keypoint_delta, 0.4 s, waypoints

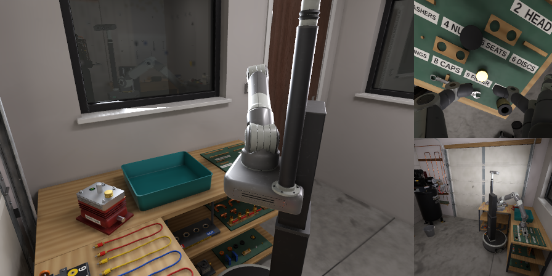R 362 654 1483, 0 100 0, 56 0 83, 38, tips 0 -32 158, 30 125 157, 0 29 160, -30 124 157. Base. Camera 753, 0 35 94, 100 0 0

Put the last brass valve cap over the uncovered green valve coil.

R500560499491500500509501497t500500500i500500500m500500500r500500500 B500500500
